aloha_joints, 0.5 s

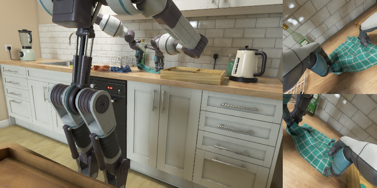R joints 69 24 -68 86 31 -73 54, 803 -2 944, 1 -1 -100, 100 8 0, 56, tips 21 20 153, 30 96 154, 6 96 154. L joints 108 40 -121 89 58 -41 65, 823 202 987, 1 1 -100, -100 9 -1, 0, tips 24 -47 153, 26 -66 155, 6 -57 153. Torso joints 552. Base. Camera -654 -606 1128, 86 45 -25, 47 -88 3
[1.886, 0.693, -2.108, 1.552, 1.021, -0.717, 1.139, 0.00, 0.024, -0.047, 0.153, 0.026, -0.066, 0.155, 0.006, -0.057, 0.153, 1.207, 0.415, -1.179, 1.501, 0.540, -1.267, 0.937, 0.47, 0.021, 0.020, 0.153, 0.030, 0.096, 0.154, 0.006, 0.096, 0.154, 0.552, 0.000, 0.000, 0.000]

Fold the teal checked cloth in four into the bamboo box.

[1.885, 0.693, -2.108, 1.551, 1.022, -0.717, 1.137, 0.00, 0.025, -0.074, 0.142, 0.029, -0.045, 0.146, 0.007, -0.052, 0.149, 1.189, 0.410, -1.183, 1.484, 0.524, -1.244, 0.938, 0.47, 0.021, 0.020, 0.153, 0.030, 0.095, 0.154, 0.006, 0.095, 0.154, 0.552, 0.000, 0.000, 0.000]
